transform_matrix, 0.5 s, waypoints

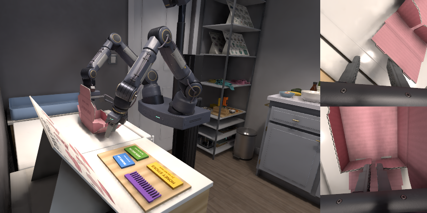R 492 -202 911, 1 7 -100, 100 -7 1, 12. L 532 144 905, 15 -38 -91, -81 -58 11, 50. Base. Camera 906 921 1271, -63 -73 -27, -77 64 5
right matrix: 0.067 0.998 0.014 0.492 0.995 -0.068 0.071 -0.202 0.072 0.009 -0.997 0.911; gripper: 0.012
left matrix: 0.573 -0.805 0.151 0.532 -0.718 -0.583 -0.380 0.144 0.394 0.109 -0.912 0.905; gripper: 0.050
base: 0.000 0.000 0.000

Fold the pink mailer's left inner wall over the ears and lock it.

right matrix: 0.065 0.998 -0.018 0.492 0.995 -0.064 0.072 -0.202 0.071 -0.023 -0.997 0.904; gripper: 0.013
left matrix: 0.777 -0.522 0.352 0.532 -0.408 -0.843 -0.350 0.106 0.480 0.128 -0.868 0.948
